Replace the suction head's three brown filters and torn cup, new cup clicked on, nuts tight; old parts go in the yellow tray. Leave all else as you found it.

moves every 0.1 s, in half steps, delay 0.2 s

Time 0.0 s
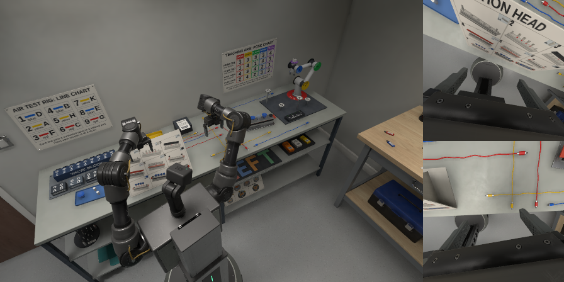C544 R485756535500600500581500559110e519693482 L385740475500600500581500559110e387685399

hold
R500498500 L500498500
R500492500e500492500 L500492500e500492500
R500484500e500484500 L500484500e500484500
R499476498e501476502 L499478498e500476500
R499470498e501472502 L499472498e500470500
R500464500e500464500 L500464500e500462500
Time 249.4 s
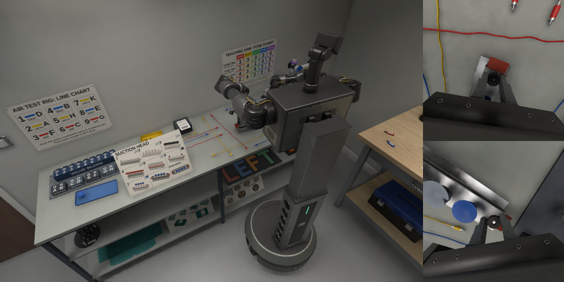C544 R592797620498600502545499589035e647706603 L532797601500600500460500592025e505688561

hold
R503494500 L499492499
R500472500e505476507 L499468499
R501446499500498500505e509448514 L491448492500498500505
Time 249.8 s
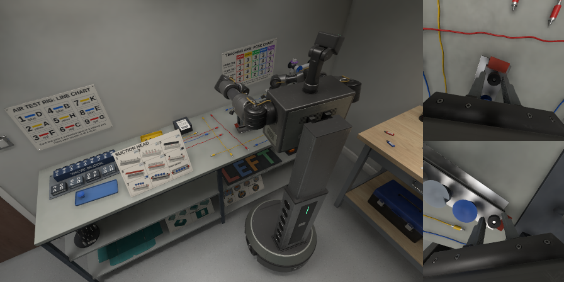C544 R592797620498600502545499589035e647706603 L532797601500600500460500592035e505688561

R511422494500490500500e514414520 L471446463500490500500
R522410487499482499515e520400520 L452462433500482500510
R532404483499474499500e535398515 L438478416500476500500
R537406479499470499509 L435490410500476500505
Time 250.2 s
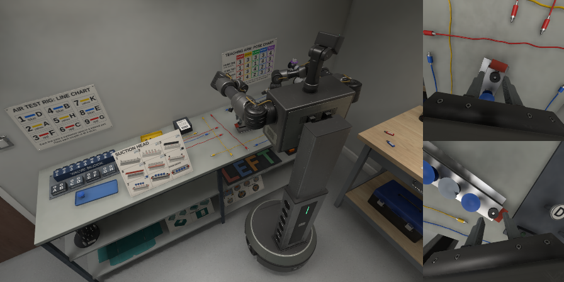C544 R594785619498600502541499591047e649696605 L528788597500600500456500590045e499682560

R543408482499466499500e541396502 L437496414500476500500
R543410482497466497508e532396497 L445498424500478500500e417514440
R540412482497468497500e534410492 L460498443499484499500e439518451
R534426482497472497503e531430490 L474500463497490500500e464512471
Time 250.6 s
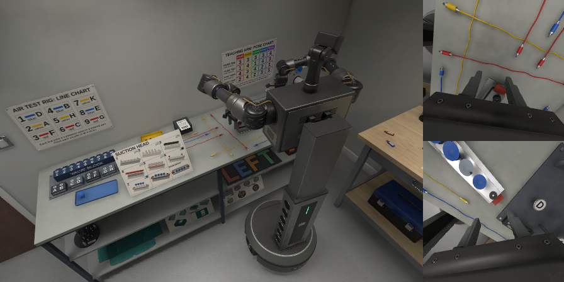C544 R602766615498600502521499598066e657676608 L516785579500600501441499581050e481678549

R523446489499480499500e524450492 L489500485
R517468496499488499500e514470494 L498502496499498501503
R508486500 L501500501500500500500
hold
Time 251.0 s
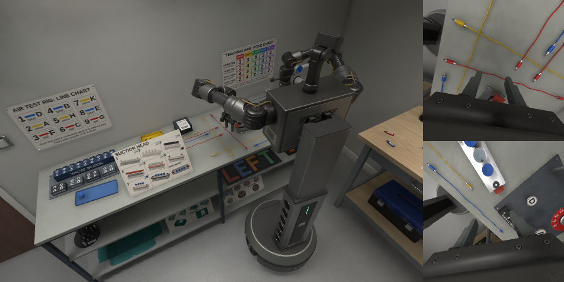C544 R608752612500600501504499600070e664661606 L511785573500600500436500577050e472680542

hold
hold
hold
hold
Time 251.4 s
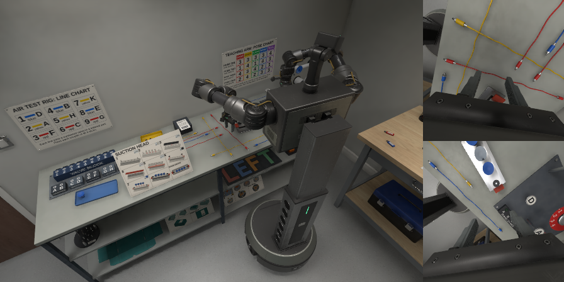C544 R608751612500600500502500600070e664659606 L511785573500600500436500577053e472680542

hold
hold
B500500499
B500500495
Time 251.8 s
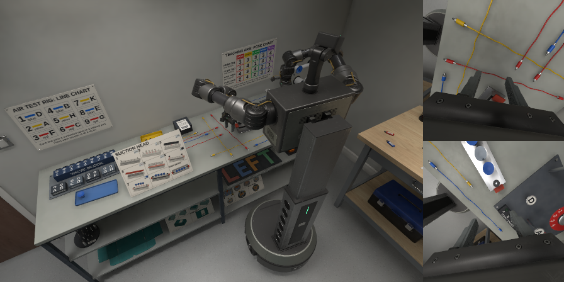C544 R608751612500600500502500600070e664659606 L511785573500600500436500577053e472680542

B500500488
B500500480
R504500501 L504500501 B500500472
B500500465
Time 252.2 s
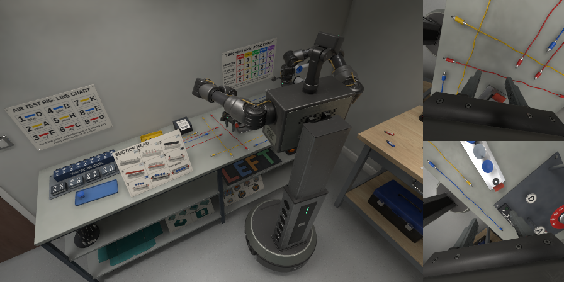C544 R611751612500600500505500600070e666659605 L513785575500600500438500578053e473680543

B500500458
L502498501 B500500451
R501500498 B500500445
B500500439
